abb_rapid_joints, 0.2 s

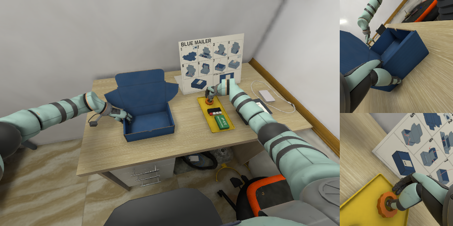R joints 41 38 -20 56 -154 56 171, 631 -376 19, 1 0 -100, 100 0 1, 23, tips 13 21 105, 18 57 105, 3 56 105. L joints 71 37 -89 56 -62 53 85, 546 123 17, 0 0 -100, -3 100 0, 4, tips 13 -44 103, 18 -60 105, 4 -61 104. Torso joints 261. Base. Head -12 47. Camera 125 -17 620, 59 -14 -80, -21 -98 2
T_ROB_R: MoveAbsJ [41.4,37.8,-20.2,55.7,-153.5,55.8,171.3], vmax, fine, tool0;
T_ROB_R: g_MoveTo 23.3;
T_ROB_R: Set_thumb [12.7,20.6,104.8];
T_ROB_R: Set_index [17.6,57.0,105.4];
T_ROB_R: Set_middle [3.1,56.2,104.6];
T_ROB_L: MoveAbsJ [71.5,37.4,-89.0,56.3,-61.8,53.4,85.1], vmax, fine, tool0;
T_ROB_L: g_MoveTo 3.6;
T_ROB_L: Set_thumb [13.4,-44.1,103.3];
T_ROB_L: Set_index [18.0,-60.0,104.7];
T_ROB_L: Set_middle [3.9,-60.7,104.3];
Set_torso [261.3];
Set_base [0.0,0.0,0.0];
Set_head [-12.0,46.9];

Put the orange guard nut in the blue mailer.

T_ROB_R: MoveAbsJ [41.5,37.8,-20.2,55.5,-153.4,55.8,171.1], vmax, fine, tool0;
T_ROB_R: g_MoveTo 13.0;
T_ROB_R: Set_thumb [12.7,27.0,104.8];
T_ROB_R: Set_index [17.6,51.3,105.5];
T_ROB_R: Set_middle [3.1,52.3,105.6];
T_ROB_L: MoveAbsJ [71.8,37.9,-89.0,57.2,-61.9,53.3,85.6], vmax, fine, tool0;
T_ROB_L: g_MoveTo 0.0;
T_ROB_L: Set_thumb [13.4,-45.6,102.8];
T_ROB_L: Set_index [18.0,-59.1,104.7];
T_ROB_L: Set_middle [3.9,-60.8,104.3];
Set_base [0.1,-0.1,0.0];
